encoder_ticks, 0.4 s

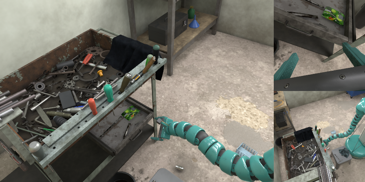R joints 25 4 -18 19 -17 -14 121, 757 -174 63, 78 0 -62, 36 -82 45, 106. Torso joints 365. Camera 261 433 1136, 51 -51 -69, -76 -65 -8
2329,2097,1839,2261,1856,1891,3421,106,365

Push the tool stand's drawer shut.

2310,2082,1831,2285,1859,1876,3389,110,365
